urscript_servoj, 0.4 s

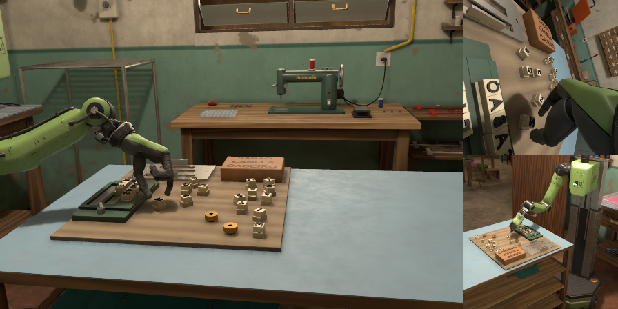R joints 7 18 109 -72 -18, 526 -316 54, 11 -49 -87, 97 22 0, 15, tips 15 26 125, 15 68 125, 6 43 74, -10 41 66. Torso joints 734. Base. Camera 572 -1284 407, 12 95 -27, 99 -14 -3
servoj([0.1139, 0.3207, 1.8970, -1.2648, -0.3174])
rq_move(215)
set_thumb([0.015, 0.026, 0.125])
set_index([0.015, 0.068, 0.125])
set_middle([0.006, 0.043, 0.074])
set_ring([-0.010, 0.041, 0.066])
set_torso([0.734])
set_base([0.000, 0.000, 0.0000])

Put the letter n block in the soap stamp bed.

servoj([0.0821, 0.3230, 1.9100, -1.2008, -0.3979])
set_index([0.016, 0.067, 0.125])
set_base([0.000, 0.000, 0.0002])
